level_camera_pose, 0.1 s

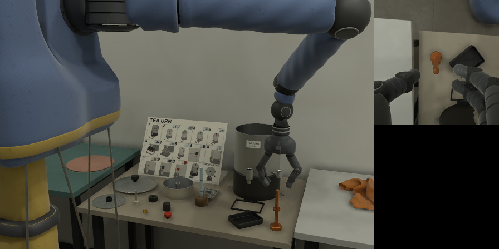R 322 588 1414, -1 100 -1, -94 -1 35, 56, tips 0 -40 177, 15 39 178, -15 39 178. Base. Camera 779, 0 26 97, 100 1 0
R581647603499600499406499535056t500500500i500500500m500500500 B500500500

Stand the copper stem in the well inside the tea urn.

R581651603499600500407499536048t500505500i500495500m500496500
